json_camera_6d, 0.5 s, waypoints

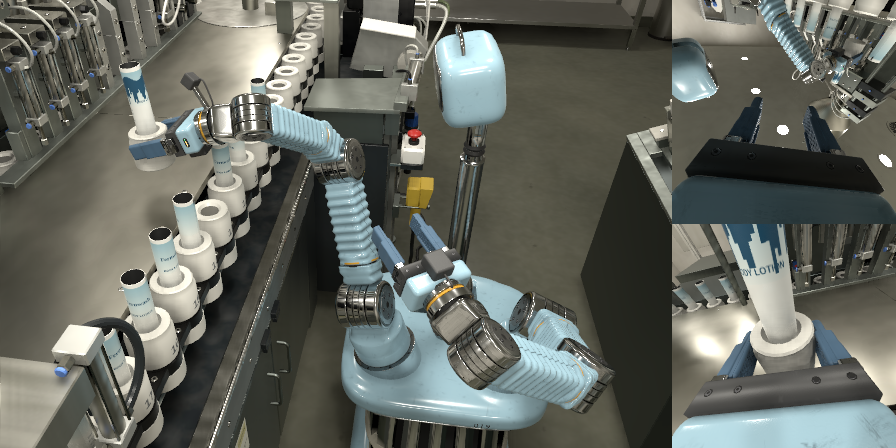R -357 -158 1080, -94 13 33, 19 -60 78, 75. L 95 11 867, -44 -71 55, -89 28 -36, 58. Camera 1650, 0 -80 -61
{"right": {"position": [-0.357, -0.158, 1.080], "rotation": [-0.299, -0.791, -0.533, 0.189, -0.597, 0.780], "gripper": 0.075}, "left": {"position": [0.095, 0.011, 0.867], "rotation": [-0.104, 0.644, 0.758, -0.892, 0.278, -0.357], "gripper": 0.058}}

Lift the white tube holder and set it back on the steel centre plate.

{"right": {"position": [-0.440, -0.173, 1.156], "rotation": [-0.214, -0.884, -0.416, 0.705, -0.434, 0.560], "gripper": 0.065}, "left": {"position": [0.095, 0.011, 0.867], "rotation": [-0.103, 0.644, 0.758, -0.892, 0.277, -0.357], "gripper": 0.058}}
